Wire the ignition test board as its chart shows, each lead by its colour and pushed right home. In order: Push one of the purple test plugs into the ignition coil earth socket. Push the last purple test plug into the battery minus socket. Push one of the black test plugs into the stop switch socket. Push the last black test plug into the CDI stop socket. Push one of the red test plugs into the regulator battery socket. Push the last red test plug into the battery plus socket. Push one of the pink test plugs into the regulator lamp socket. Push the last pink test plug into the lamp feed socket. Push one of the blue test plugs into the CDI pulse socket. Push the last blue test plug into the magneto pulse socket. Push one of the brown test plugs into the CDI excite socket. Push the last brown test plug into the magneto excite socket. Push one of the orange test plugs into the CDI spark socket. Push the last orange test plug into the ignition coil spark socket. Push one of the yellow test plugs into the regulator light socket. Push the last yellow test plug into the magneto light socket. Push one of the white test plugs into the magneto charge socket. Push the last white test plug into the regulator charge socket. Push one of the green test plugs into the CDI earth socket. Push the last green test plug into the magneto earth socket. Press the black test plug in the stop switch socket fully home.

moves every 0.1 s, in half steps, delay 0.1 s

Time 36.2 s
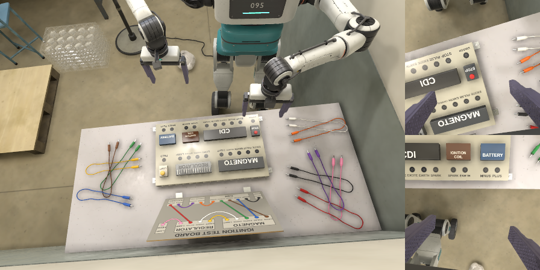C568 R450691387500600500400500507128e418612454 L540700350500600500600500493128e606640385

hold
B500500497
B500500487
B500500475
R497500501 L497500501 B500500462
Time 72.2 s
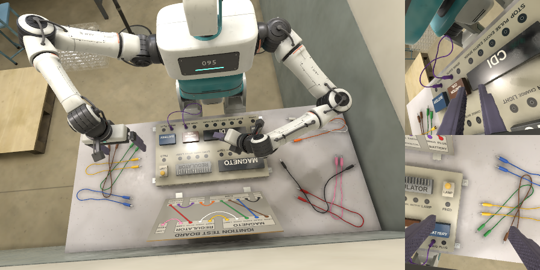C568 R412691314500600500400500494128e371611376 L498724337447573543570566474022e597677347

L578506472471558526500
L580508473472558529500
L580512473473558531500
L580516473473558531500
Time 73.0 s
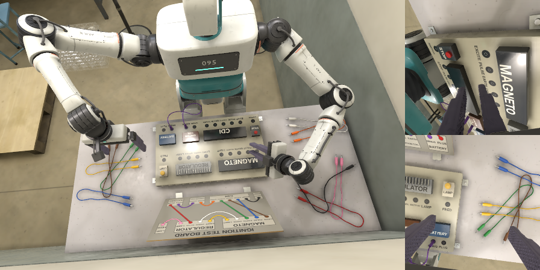C568 R412691314500600500400500494128e371611376 L533728324457571555488556418022e601680352

L581518471477558535500e491474482
L579518470478556537500e488466479
L581518471478556537500e481468473
L581518471480556538500e469478471
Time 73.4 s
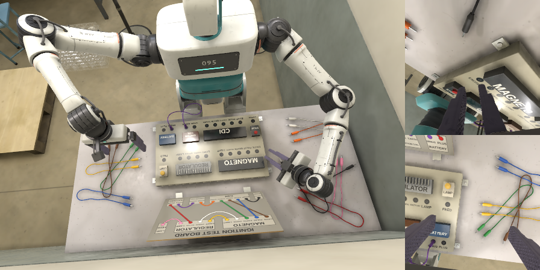C568 R412691314500600500400500494128e371611376 L551732318461569561441533426022e599676348

L572522472480550536500e462486467
L559530479484542531500e456488465
L540536485490528520500e457498472
L518540491e466512483
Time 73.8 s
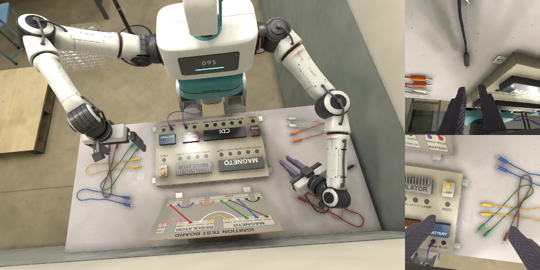C568 R412691314500600500400500494128e371611376 L566737313466568565413504450022e591672341

L503534499497504501500
L500518500
hold
hold
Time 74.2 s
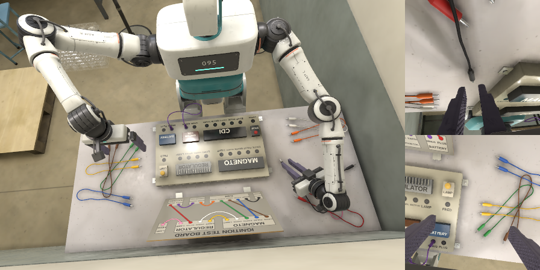C568 R412691314500600500400500494128e371612376 L569743312467568566411500455022e586675339

hold
L499518497493500496500
L499534497487500494500
L499536497489500494500
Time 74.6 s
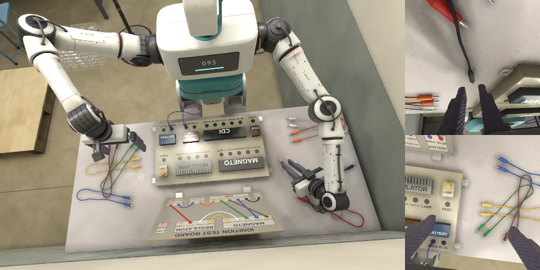C568 R412691314500600500400500494128e371612376 L568745311468570564411500455022e587675340

L499528497
L500518500
hold
hold
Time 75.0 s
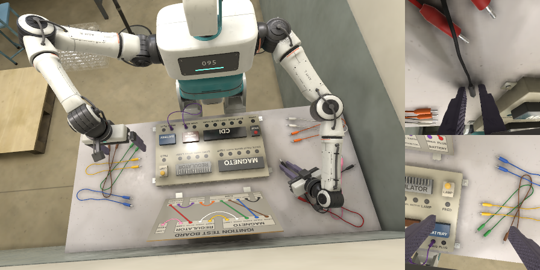C568 R412691314500600500400500494128e371612376 L568751311470573561410500455022e588676341

L501500498500500500478
hold
L500500500
hold
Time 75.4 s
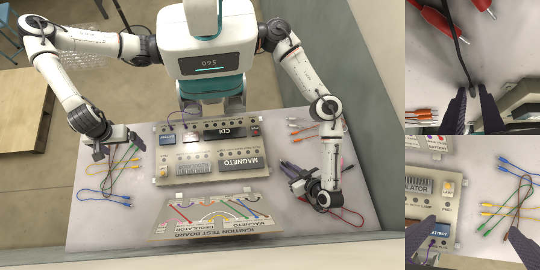C568 R412691314500600500400500494128e371612376 L568751311470573561411500455022e588676341

hold
hold
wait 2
L500482500
L499462502501498498500
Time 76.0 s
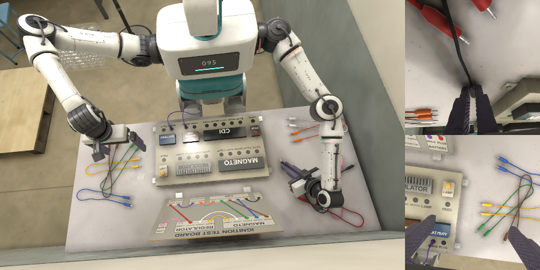C568 R412691314500600500400500494128e371612376 L568751311470573561410500455010e588676341

L492444512506484489500
L483434528511470478500e557456533
L479434541517456472500e560454536
L475440547521448467500
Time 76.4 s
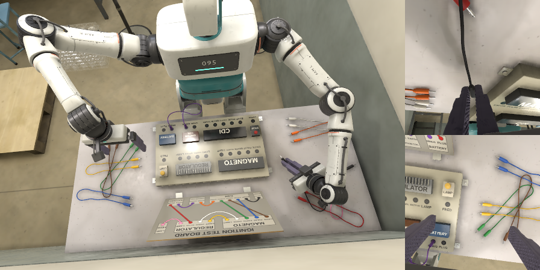C568 R412691314500600500400500494128e371611376 L567740314470574560416509446010e597669345

L475454545523446465500
L477466541523446465500
L478480537525446466500
L480488536525446466500
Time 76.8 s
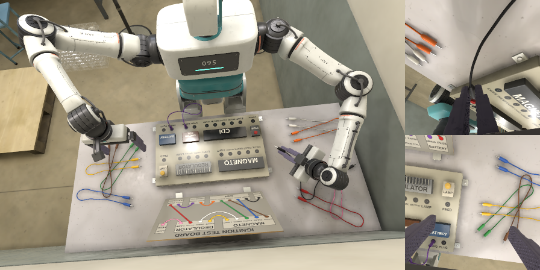C568 R412691314500600500400500494128e371612376 L562730324465574558449538422010e607663354

L480494536526446464500
L480496536526446464500e520482523
L481496534525446466500
L481494534527446467500
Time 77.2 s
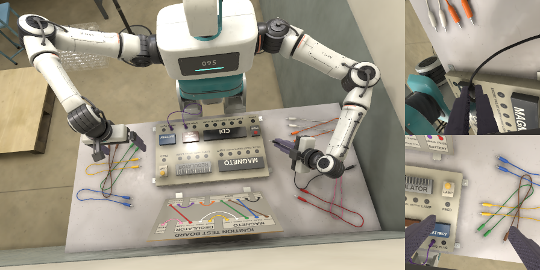C568 R412691314500600500400500494128e371612376 L557728331461573557496560420010e612660360

L481494534529448467500
L481496534529448467500
L481496534529446467500
L481496534529448467500
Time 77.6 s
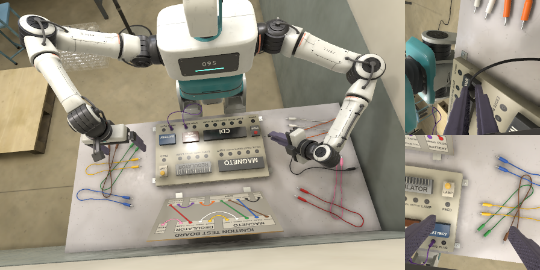C568 R412691314500600500400500494128e371612376 L553727339457571555541570441010e616658365

L481496534529448467500e512486523
L481496534531448468500
L481494534531448468500
L481496534531448468500
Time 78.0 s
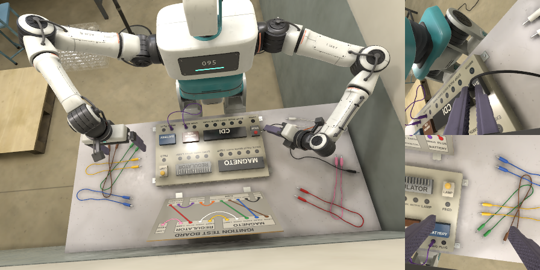C568 R412691314500600500400500494128e371611376 L549726346453571553574564480010e619656371

L482496532532448470500
L481496534532448470500
L481494534534448471500
L481494534534448471500e509492526
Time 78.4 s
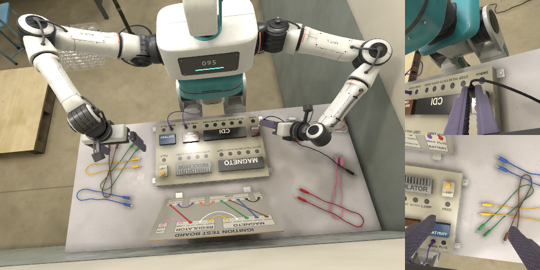C568 R412691314500600500400500494128e371612376 L544725354449570551586544525010e622655377

L481496534534450471500
L482498532534452471500
L485506529531458476500
L489518522524468483500
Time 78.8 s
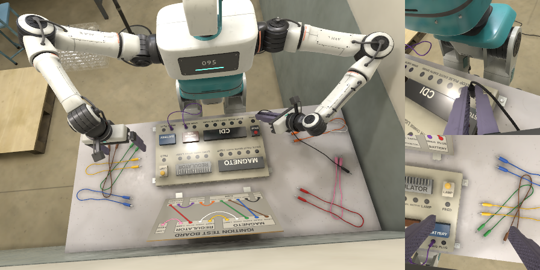C568 R412691314500600500400500494128e371611376 L540724361446569548575514564010e624654382

L494530513514482490500
L497536503
L500524500e499514496
hold
